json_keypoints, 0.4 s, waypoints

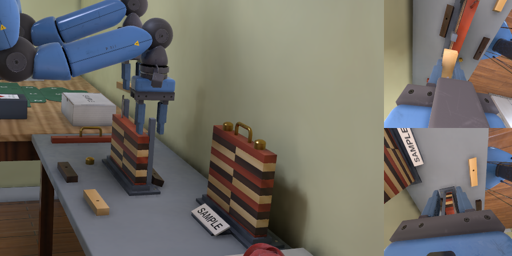R 514 -219 196, 0 0 -100, -100 4 0, 40. L 549 61 252, 4 -3 -100, -99 -10 -4, 29. Base. Camera 85 -1489 520, 38 90 -23, 93 -37 9
{"right": {"points": [513.8, -219.7, 316.3, 544.3, -220.4, 196.3, 483.9, -218.0, 196.2]}, "left": {"points": [543.8, 64.2, 371.6, 524.3, 58.1, 250.8, 573.1, 63.1, 252.6]}, "base": [0.0, 0.0, 0.000]}

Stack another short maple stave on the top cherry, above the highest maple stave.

{"right": {"points": [511.6, -233.9, 310.4, 542.0, -235.2, 190.4, 481.6, -232.8, 190.3]}, "left": {"points": [544.2, 44.8, 370.2, 539.0, 39.5, 250.0, 559.0, 39.7, 250.8]}, "base": [0.5, 0.0, 0.000]}
